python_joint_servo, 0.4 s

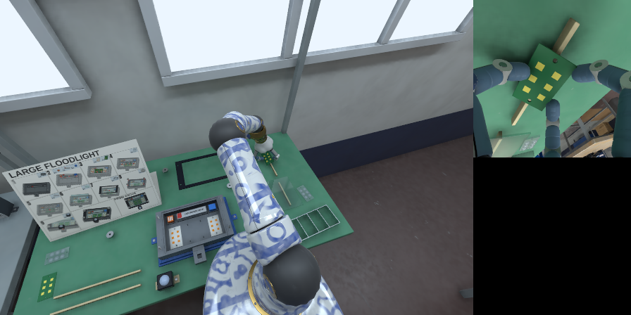R joints -12 70 -42 78 27 40 64, 597 -221 824, 0 -38 -93, -1 -93 38, 50, tips 0 -35 137, 27 17 137, -27 17 137. Torso joints 584. Base. Camera 14 129 1604, 61 -19 -77, -29 -96 0
arm.servo_j([-0.202, 1.218, -0.736, 1.357, 0.469, 0.695, 1.123])
arm.gripper.move(0.050)
arm.move_thumb(0.000, -0.035, 0.137)
arm.move_index(0.027, 0.017, 0.137)
arm.move_middle(-0.027, 0.017, 0.137)
torso.move(0.584)
base.move(0.000, 0.000, 0.000)

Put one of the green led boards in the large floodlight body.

arm.servo_j([-0.278, 1.099, -0.784, 1.479, 0.479, 0.722, 1.084])
arm.gripper.move(0.035)
arm.move_thumb(0.000, -0.031, 0.136)
arm.move_index(0.027, 0.016, 0.136)
arm.move_middle(-0.026, 0.015, 0.137)
